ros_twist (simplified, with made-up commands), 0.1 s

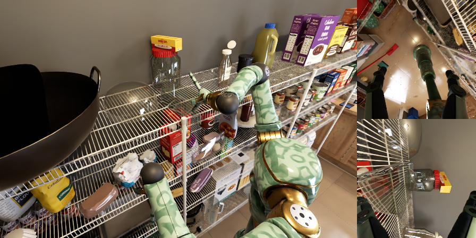R 356 -141 1818, 80 -59 -14, 11 -9 99, 83, tips 0 -72 80, 0 72 81. L 399 168 1545, 0 0 -100, 0 -100 0, 83, tips 0 50 96, 0 -49 97. Camera 244 457 2122, 21 -79 -57, -97 -24 -2

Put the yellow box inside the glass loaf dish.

right_twist: {linear: {x: -0.040, y: 0.039, z: 0.128}, angular: {x: 0.62, y: -0.35, z: -0.12}}
right_gripper: {position: 0.083}
right_thumb: {thumb_x: 0.000, thumb_y: 0.028, thumb_z: 0.020}
right_index: {index_x: 0.000, index_y: -0.023, index_z: 0.013}
left_twist: {linear: {x: -0.005, y: 0.005, z: 0.001}, angular: {x: 0.00, y: 0.00, z: 0.00}}
left_gripper: {position: 0.083}
left_thumb: {thumb_x: 0.000, thumb_y: 0.000, thumb_z: 0.000}
left_index: {index_x: 0.000, index_y: 0.000, index_z: 0.000}
